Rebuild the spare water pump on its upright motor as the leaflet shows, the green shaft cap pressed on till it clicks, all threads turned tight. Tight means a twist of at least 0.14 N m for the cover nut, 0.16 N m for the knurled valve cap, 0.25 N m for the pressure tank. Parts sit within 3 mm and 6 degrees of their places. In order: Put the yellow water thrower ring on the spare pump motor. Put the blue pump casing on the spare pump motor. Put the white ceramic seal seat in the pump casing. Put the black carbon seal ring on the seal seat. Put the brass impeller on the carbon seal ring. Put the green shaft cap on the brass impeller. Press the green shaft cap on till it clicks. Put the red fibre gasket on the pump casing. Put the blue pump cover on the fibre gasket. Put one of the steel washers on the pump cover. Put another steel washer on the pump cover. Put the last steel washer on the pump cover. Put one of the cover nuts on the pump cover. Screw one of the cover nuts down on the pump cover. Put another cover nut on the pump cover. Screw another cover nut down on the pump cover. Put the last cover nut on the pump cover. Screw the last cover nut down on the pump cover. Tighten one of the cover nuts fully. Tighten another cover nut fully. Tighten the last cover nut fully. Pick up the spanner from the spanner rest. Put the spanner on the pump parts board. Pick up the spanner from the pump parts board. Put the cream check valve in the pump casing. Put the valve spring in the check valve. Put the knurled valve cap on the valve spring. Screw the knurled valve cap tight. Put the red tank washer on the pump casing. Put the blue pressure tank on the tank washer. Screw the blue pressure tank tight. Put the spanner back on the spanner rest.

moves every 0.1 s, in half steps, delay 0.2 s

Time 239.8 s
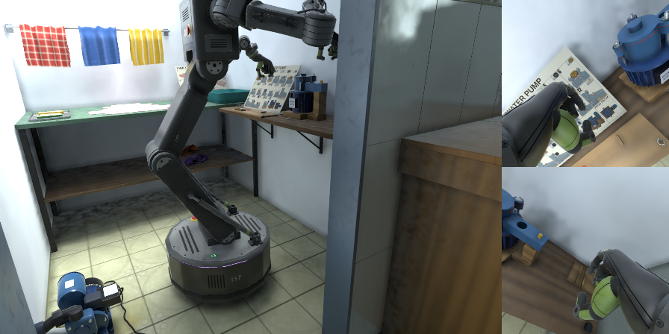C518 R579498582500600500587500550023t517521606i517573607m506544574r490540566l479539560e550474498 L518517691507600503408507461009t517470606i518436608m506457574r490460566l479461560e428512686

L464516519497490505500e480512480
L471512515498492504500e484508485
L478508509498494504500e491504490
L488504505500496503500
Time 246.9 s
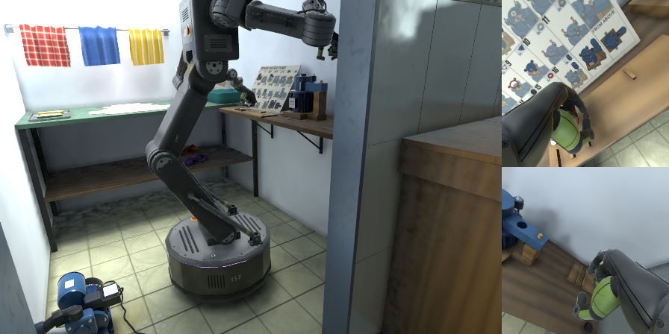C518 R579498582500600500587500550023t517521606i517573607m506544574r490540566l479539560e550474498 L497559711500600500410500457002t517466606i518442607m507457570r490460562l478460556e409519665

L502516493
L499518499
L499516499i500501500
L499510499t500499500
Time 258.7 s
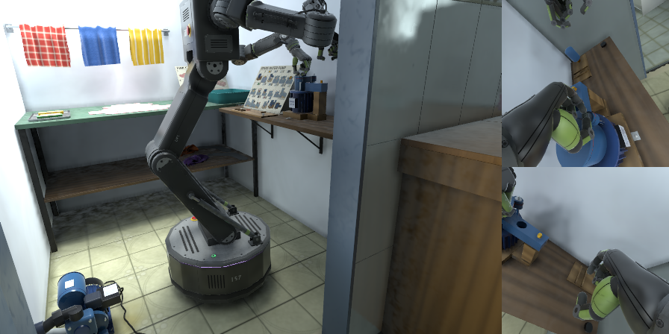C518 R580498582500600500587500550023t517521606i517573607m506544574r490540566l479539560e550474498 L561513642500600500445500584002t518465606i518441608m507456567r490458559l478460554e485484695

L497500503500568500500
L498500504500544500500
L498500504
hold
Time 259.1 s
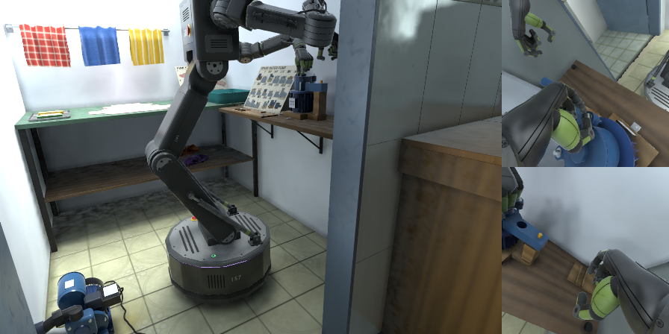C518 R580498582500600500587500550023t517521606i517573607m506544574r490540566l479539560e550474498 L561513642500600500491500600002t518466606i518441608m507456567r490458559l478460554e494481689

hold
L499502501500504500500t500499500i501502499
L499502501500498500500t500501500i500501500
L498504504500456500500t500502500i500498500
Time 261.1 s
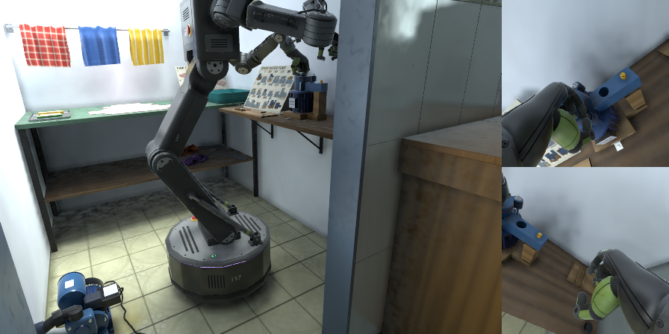C518 R580498582500600500587500550023t517521606i517573607m506544574r490540566l479539560e550474498 L561514642500600500405500470002t518466605i519441607m506457572r490460564l479461558e485494688

L500498500497610500500t500494498m500500497e482458540
L500496500497606500500m500500497r500500497
L500496500497604500500m500500497r500499497l500500498
L500496500496606498500m500500497l500500498
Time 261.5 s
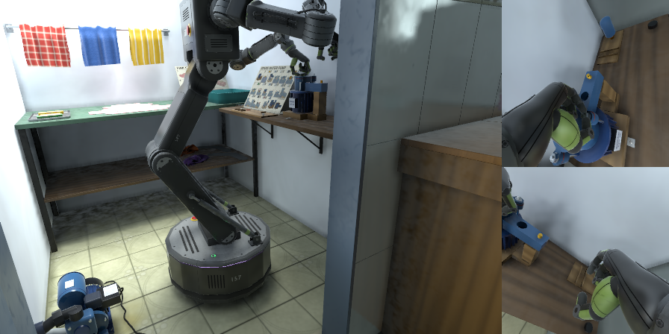C518 R579498582500600500587500550023t517521606i517573607m506544574r490540566l479539560e550474498 L561514642499600501419498558001t518465605i519442607m506457568r490460560l479461555e481487696

L500496500496612498500
L499496499497610500500t500496498i501505498m500500498r500500499l500499499
L499496499497574500500t500499499i500502499m500500501l500500501
L500496500497524500500t500501500i500499500r500500501
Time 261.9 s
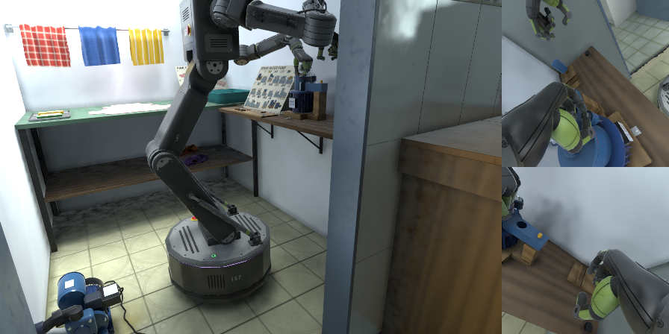C518 R579498582500600500587500550023t517521606i517573607m506544574r490540566l479539560e550474498 L561514642500600501474499597001t518465605i519442607m506457565r490459558l479461553e492482690

L497496503500460500500t500503501i500497500
L496498504501410499500t500504500i500496500
L494498503501392499500
L494496503499394499500e449526524
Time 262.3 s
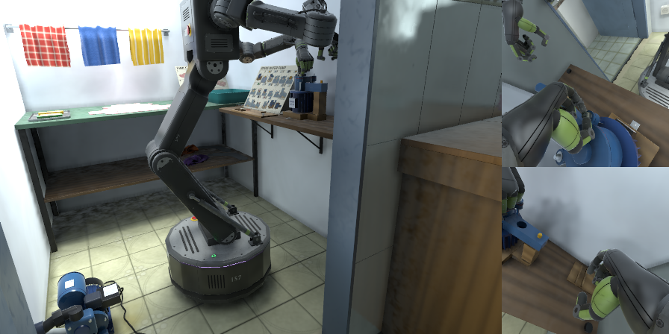C518 R580498582500600500587500550023t517521606i517573607m506544574r490540566l479539560e550474498 L562514642499600501473499596004t518467606i519439607m506457566r490460559l478461554e488484692

L496498501499396499500
L497498500500398500500m500500501r500500501
L497498500500394500500m500500502l500500501
L496500498501388499500t499500500i499499500m500500504r500500502l500500503
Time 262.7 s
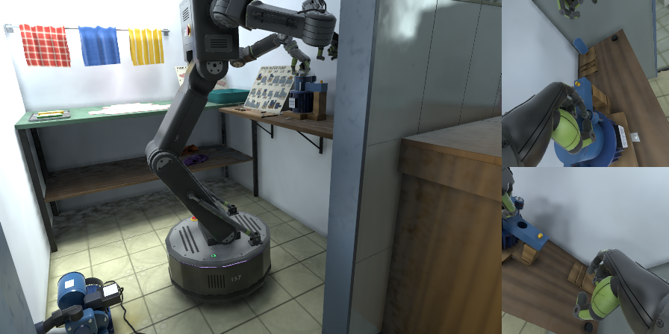C518 R579498582500600500587500550023t517521606i517573607m506544574r490540566l479539560e550474498 L561514643500600500409500542008t518470606i518437607m506457566r490460559l478461554e480488696

L496498498501384499500t499496501i500504501m500500507r500500506l500500506
L496498498501382499500
L496498498503402500500i500505500
L496498498501444501500t500501500i500501499
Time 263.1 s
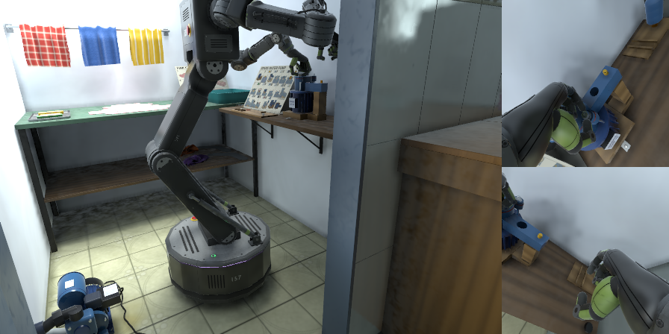C518 R579498582500600500587500550023t517521606i517573607m506544574r490540566l479539560e550474498 L561514643501600499404500471006t517468606i518438608m506457572r490460563l478461558e488494686

L497498500501502501500t501498498i501503498m500500499r500500499l501500499
L499500501501564501500t501495497i501505497m500500497r500500497l501500497
L498500504500604503500t501494497i501506497
L497500503500618503500m500500497r500500497l501500497
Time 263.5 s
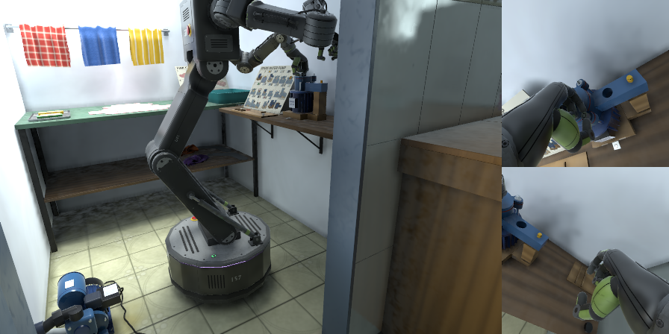C518 R580498582500600500587500550023t517521606i517573607m506544574r490540566l479539560e550474498 L561514642501600500414500449003t518467606i519441608m506457573r490460565l479461559e489494685

L499498501499616501500t500494497i501507497m500500497r500500497l501500497
L500498500497610500500t500494498m500500497e478462538
L500498500496606498500m500500497r500500497l500500498
L500498500497604500500m500500497r500500497l500500498
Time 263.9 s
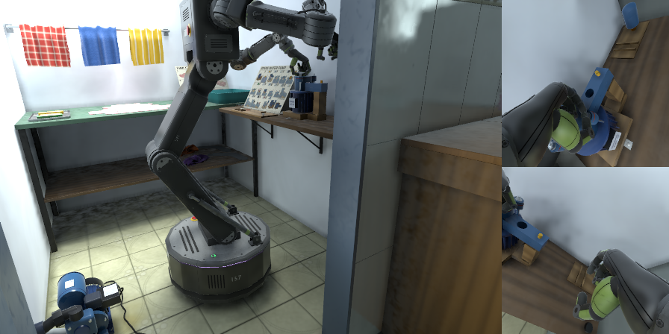C518 R579498582500600500587500550023t517521606i517573607m506544574r490540566l479539560e550474498 L561514642499600501404499529001t518465605i518441607m506457569r490460561l479461555e481488695

L500498500497604500500m500500497l500500498
L500498500497608500500m500500497r500499498l500499498
L500498500497612500500
L499496499497580500500
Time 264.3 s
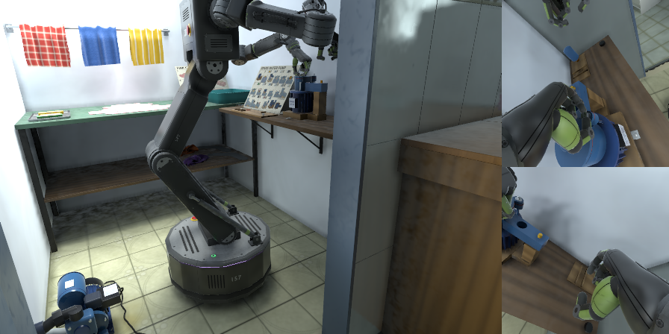C518 R579498582500600500587500550023t517521606i517573607m506544574r490540566l479539560e550474498 L561514642500600501451499587001t518465606i518442607m506457565r491460558l479461553e487483693

L499496499497536500500m500499499r499499499l500499499
hold
hold
L499498501500502500500t500496498i501505498m500499499r500499499l500499499
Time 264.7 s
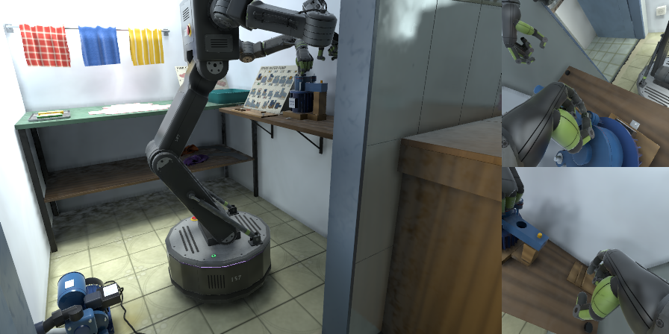C518 R580498582500600500587500550023t517521606i517573607m506544574r490540566l479539560e550474498 L561514642500600500495500600001t518465606i518442607m506456564r490459557l479459552e494481688

L499498501500496500500t500498499i501502499l500500499
L497498503501454501500t500501500i500499500m500501500r500500501l500501500
L498498504501410501500t500503501i499497500m500501501r500501501l500501501
L496498504500392500500t500505501i499496500
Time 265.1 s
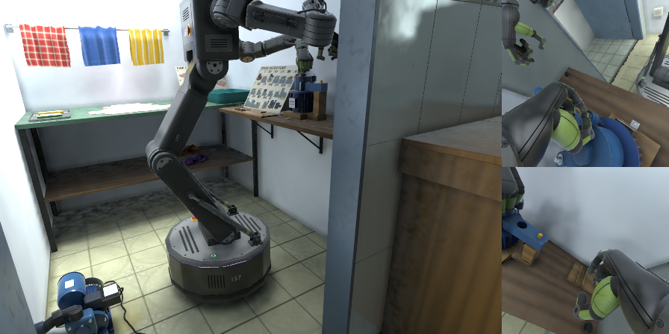C518 R580498582500600500587500550023t517521606i517573607m506544574r490540566l479539560e550474498 L562514642500600500491500600002t518466606i519442607m506455563r490458556l478458551e492482690

L493498501499392499500t500504501e448540517
L493500501501392499500t500502499e466546498
L496500501501392499500t500500499
L497498500501390499500i500499500m500500503r500500502l501500502
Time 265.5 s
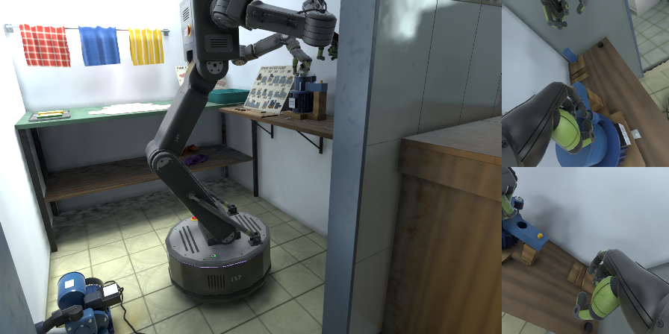C518 R579498582500600500587500550023t517521606i517573607m506544574r490540566l479539560e550474498 L561514642500600500424500565008t518470607i518437607m506456564r490459557l478459552e481489695

L496498498500386500500t499499500i500501500m500501509r500502505l501501506
L496498498500382500500t499495500i500505500m500500510r500501509l501502508
L496498498503380500500
L495498497503410500500
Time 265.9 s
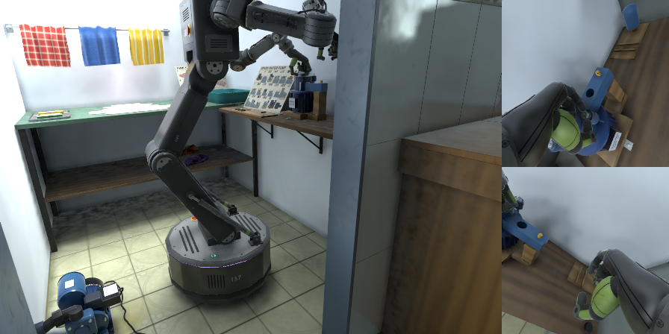C518 R579498582500600500587500550023t517521606i517573607m506544574r490540566l479539560e550474498 L561514643500600499401500488007t518470606i518437607m506457569r490460560l479460555e485494688

L497498497503456500500t501501500i500501500m500500501
L497500500503516503500t501498499i501503498m500500499r500500498l500499498
L499500501500574503500t501495497i501506496m500500497r500500497l501500497
L498500504500608503500t501494497
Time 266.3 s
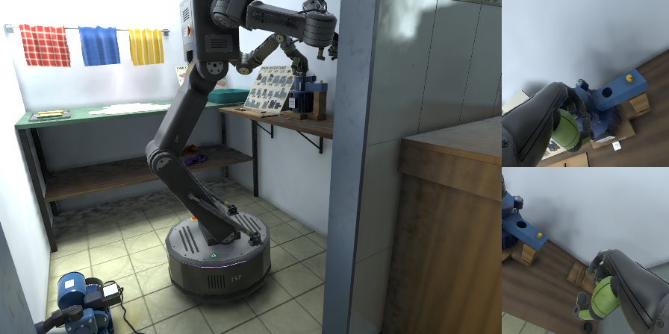C518 R580498582500600500587500550023t517521606i517573607m506544574r490540566l479539560e550474498 L561514642501600500419501442004t517467606i518441608m506456574r490460566l479461560e491496681

L497498503499618501500t500493497i501507497m500500497r500500497l501500497
L499496501497616500500m500500497r500500497
L500496500497610500500m500500497l501500497e482462537
L500496500497604500500m500500497r500500497l500500498
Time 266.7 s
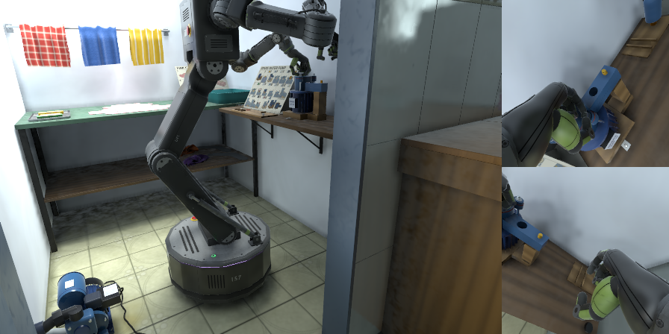C518 R579498582500600500587500550023t517521606i517573607m506544574r490540566l479539560e550474498 L561514642499600501401499514001t518465605i518442607m506456570r490460562l479461556e481491693

L500498500497602500500m500500497l500500498
L500498500497604500500
L500498500497610500500t500495497m500500497r500499498l500499498
L499496499497610500500t500496498i501505498
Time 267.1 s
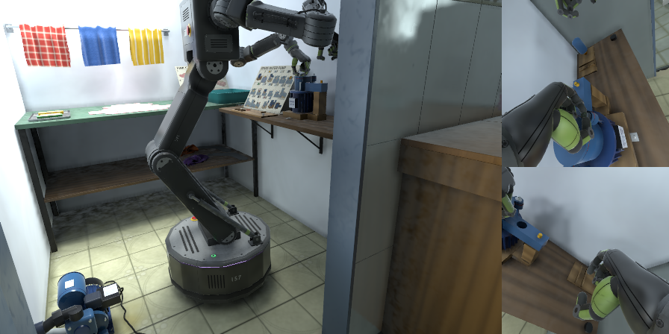C518 R579498582500600500587500550023t517521606i517573607m506544574r490540566l479539560e550474498 L561514642499600501438499579001t518465606i518442607m506456567r490460559l479461554e485485694

L499496499497574500500t500499499i500502499m500500501r499500500l501500500
L499496501497524500500t500501500i500499500r500501501l500501501
L497498503500460500500t500503500i500497500
L496498504501410501500t500504500i500496500
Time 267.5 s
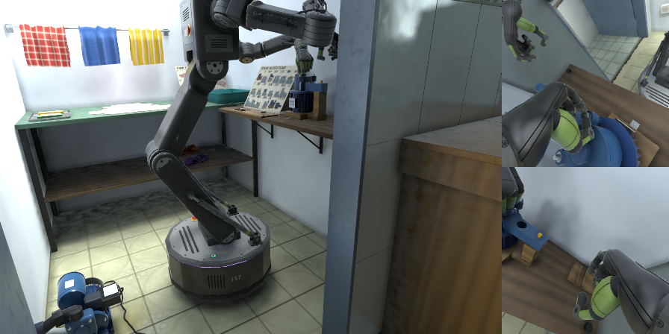C518 R580498582500600500587500550023t517521606i517573607m506544574r490540566l479539560e550474498 L561514642500600500495500600002t518466606i518441607m506456565r490460558l479460553e494482688

L494498503500392500500
L494498503499394499500e449524524
L496498501500398500500
L497498500500398500500i500499500m500500501r500500501l500500501
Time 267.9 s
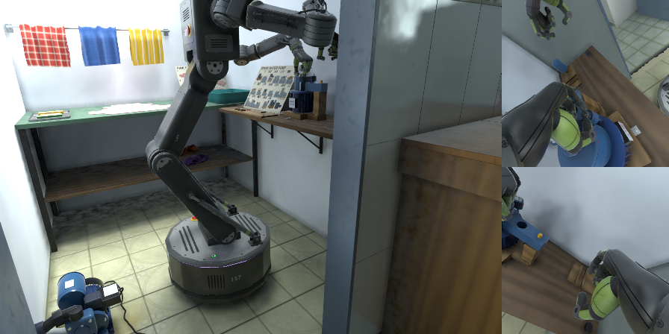C518 R579498582500600500587500550023t517521606i517573607m506544574r490540566l479539560e550474498 L561514643500600500438500579008t518469606i518437608m506456567r490461559l479461553e482487695

L497498500501394499500m500500502r500500502l501500502
L496500498501388499500i499499500m500500505
L496498498501382499500t499496501i500505500m500500507r500499506l500500505
L496498498500382500500i500505500
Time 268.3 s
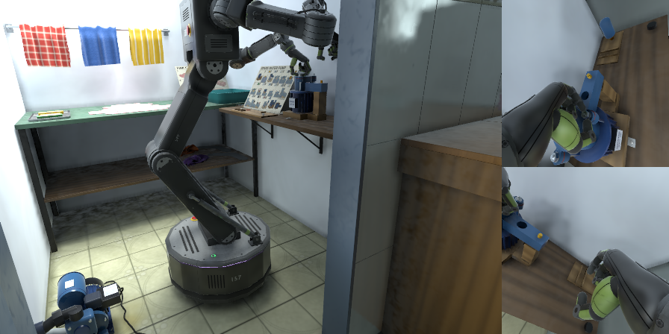C518 R579498582500600500587500550023t517521606i517573607m506544574r490540566l479539560e550474498 L561514643500600500401500514008t518470606i518436608m506456568r491461560l479461555e482491693

L496498498501402501500i501505500l500500504
L496498498503446500500t500501500i500500499
L497498500504502502500t501499498i501502498m500500499r499500500l501500500
L499500501501564504500t501496497i501505497m500500497r500500497l501500497
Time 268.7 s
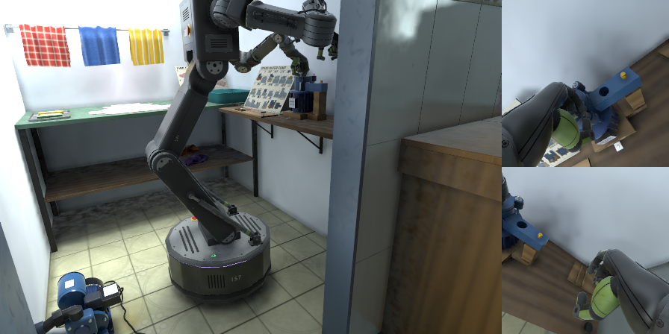C518 R580498582500600500587500550023t517521606i517573607m506544574r490540566l479539560e550474498 L560514642501600499418500442003t517467607i518440608m507456574r491460566l479461559e491495681

L498500504500604503500t501494497i501507497
L497500503499616501500m500500497r500500497
L499498501497616500500t500493498i501506498m500500497r500500497l501500497
L500498500497610500500i501507498m500500497e478464538
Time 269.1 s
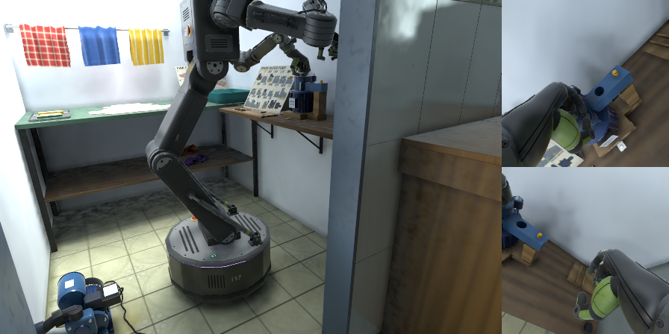C518 R579498582500600500587500550023t517521606i517573607m506544574r490540566l479539560e550474498 L561514642500600501401500489002t518466605i519442606m507456571r491460563l479461557e483492691

L499498501497606500500m500500497r500500497
L499498501497604500500t500494497i501507497m500500497r500500497l500500498
L500498500497604500500m500500497l500500498
L500498500497608500500
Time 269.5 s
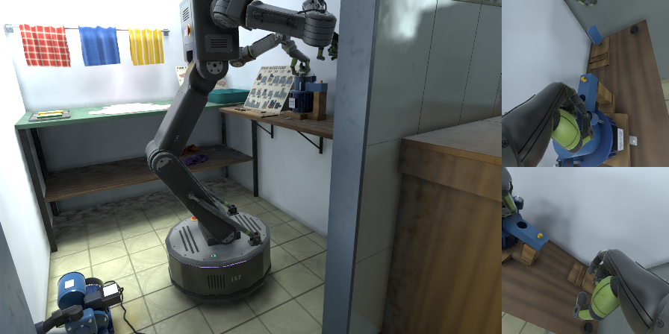C518 R579498582500600500587500550023t517521606i517573607m506544574r490540566l479539560e550474498 L561514642500600501423499563001t518465606i518442607m507456568r491460560l480461554e482485696

L500498500497612500500t500495497i501506497m500500497r499499498l500499499
L500498500497580500500t500495498l500499499
L500498500497534500500m500499498
L499496501499508501500r500499499l500499499
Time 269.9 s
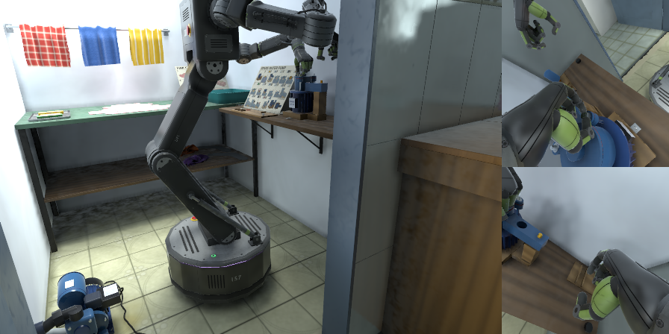C518 R579498582500600500587500550023t517521606i517573607m506544574r490540566l479539560e550474498 L561514642500600500488500599001t518465606i518442607m507456564r490460558l479460552e493481689

Lm500499499
L499498501
Lt500496498i501505498r500499500l500499500
L499498501500502500500t500498499i501502499
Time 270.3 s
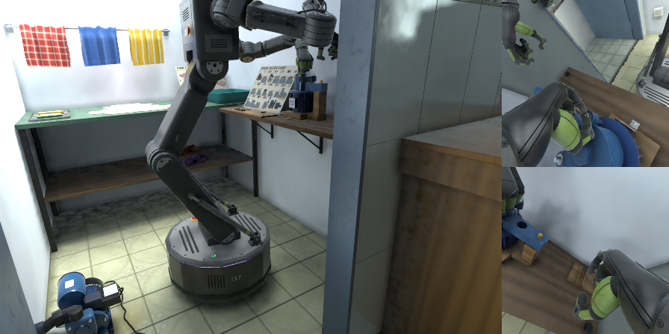C518 R579498582500600500587500550023t517521606i517573607m506544574r490540566l479539560e550474498 L561514642500600500496500600002t518465606i518442607m507455563r490459556l478459551e494481688

L499498501500500500500t500501500i500499500r500501500l500501500
L497498503500464500500t500503501i500497500r500501500l500501500
L497498503501416501500t500505501i499496500
L496498504500392500500
L493498501499392499500t500502499i500497500m500501502r500500501l501500501e445538520
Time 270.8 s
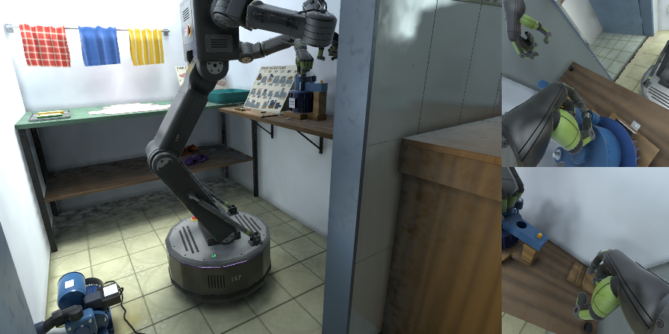C518 R580498582500600500587500550023t517521606i517573607m506544574r490540566l479539560e550474498 L562514642499600501467499595006t518468607i518439607m507455563r490459557l478460551e489483692

L493498501500394500500i500498500m500501505r500501502l501501503e463544501
L497498500500392500500m500502507r500499505
L497498500501388499500t499500500m500501507r500500504l500501506
L496500498501386499500m500500506r500500503
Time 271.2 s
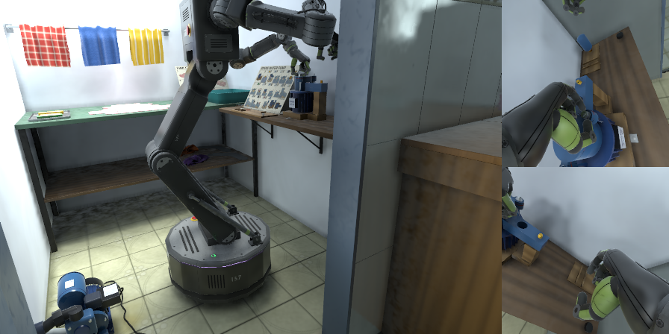C518 R579498582500600500587500550023t517521606i517573607m506544574r490540566l479539560e550474498 L561514643500600500410500543009t518470606i518436608m507456567r490460559l479460554e480490695

L496500498503382500500t499495500i500505500m500499505r500501505l500500505
L496498498501382501500
L495496497503402500500t500496500
L496498498503446500500t500502500i500500499
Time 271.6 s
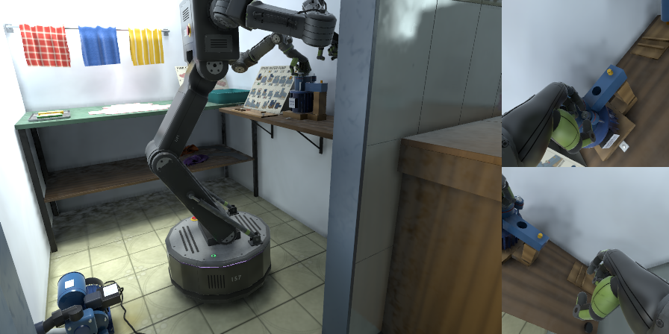C518 R579498582500600500587500550023t517521606i517573607m506544574r490540566l479539560e550474498 L561514643500600499408500460005t517467606i518439608m507456574r490460565l478461560e488495685

L497500500501502501500t500500499i500502499m500500499l501500499
L499502501500564503500t501497498i501505498m500500497r500500497l501500497
L498500504500604503500t501493497i501507497
L497500503499618501500m500500497
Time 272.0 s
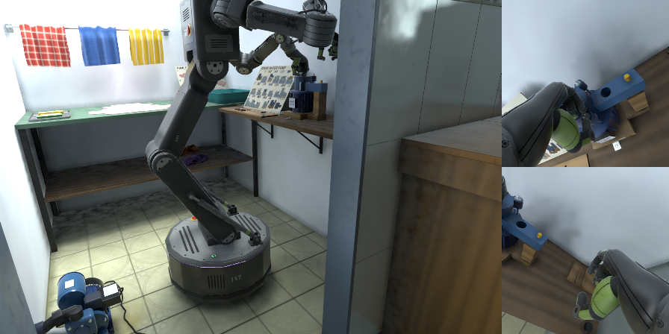C518 R580498582500600500587500550023t517521606i517573607m506544574r490540566l479539560e550474498 L561514642500600500409500458003t517467605i518441607m507456573r490460565l479461559e488496683

L499498501500616500500t500493498i501507498m500500497r500500497l500500497
L500498500499610499500t500494498m500500497e480466537
L500498500497606500500i501507497m500500497r500500497
L500498500497604500500m500500497r500500497l501499498
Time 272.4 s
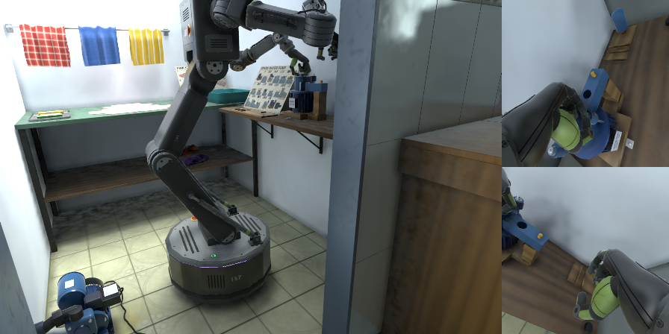C518 R579498582500600500587500550023t517521606i517573607m506544574r490540566l479539560e550474498 L561514642500600501412499547001t518465606i518442607m507456569r491460561l479461555e481490694

L500498500497604500500m500500497l501499498
L500498500499610501500
L499498499499612501500t500496498i501505498m500500498r499499499l500500498
L499496499497580500500t500498499i500502499m499500500r500499500l500500499
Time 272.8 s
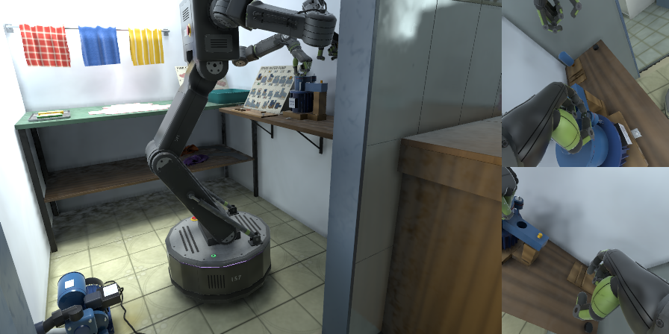C518 R579498582500600500587500550023t517521606i517573607m506544574r490540566l479539560e550474498 L561515642500600501461499592001t518465605i518442607m507456566r491460558l479460553e488485692

L499496501497536500500t500501500i500499500m500500501r500500501l500500501
L497498503499472501500t500503500i500497500
L497498503501418501500t500504500i500496500
L494498503500394500500
